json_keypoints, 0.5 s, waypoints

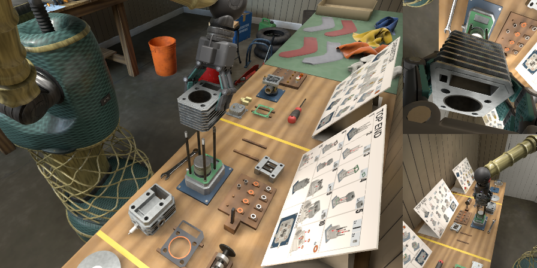R 695 -169 291, -11 -40 -91, 97 -25 -1, 87. Base. Camera 877 -678 655, -27 70 -66, 94 33 -4
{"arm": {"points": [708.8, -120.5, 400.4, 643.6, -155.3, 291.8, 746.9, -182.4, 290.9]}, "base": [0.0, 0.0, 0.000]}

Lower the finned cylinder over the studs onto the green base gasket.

{"arm": {"points": [709.5, -134.1, 388.0, 651.0, -171.6, 279.6, 741.2, -195.2, 279.1]}, "base": [0.1, 0.0, 0.001]}
